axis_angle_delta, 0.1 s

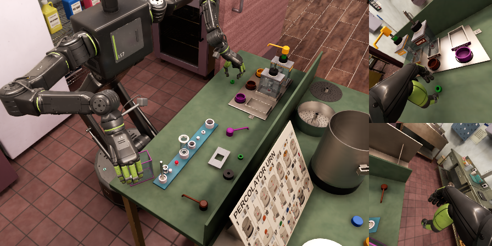R 541 -396 265, 1 0 -100, 93 -37 1, 50, tips 15 14 124, 21 79 125, 4 80 125, -12 80 122, -27 82 109. L 371 415 49, 0 1 -100, -86 -50 -1, 38, tips 15 -20 124, 24 -74 125, 6 -73 125, -10 -40 66, -22 -39 60. Base. Camera 1033 -721 1066, -45 52 -73, 76 65 -1

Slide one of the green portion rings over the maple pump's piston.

right position: 0.0 0.0 0.0; rotation: 0.99 0.11 0.07 0.1; gripper: 5.1; thumb: 0.0 0.1 0.0; index: 0.0 0.0 0.0; middle: 0.0 0.0 0.0; ring: 0.0 0.1 0.0; little: 0.0 0.0 0.0
left position: 0.0 0.0 -0.1; gripper: 3.4; thumb: 0.0 -0.4 0.1; index: 0.0 0.4 0.0; middle: 0.0 0.4 0.0; ring: 0.0 0.0 0.1; little: 0.0 0.0 0.0
base: 0.0 0.0 0.0
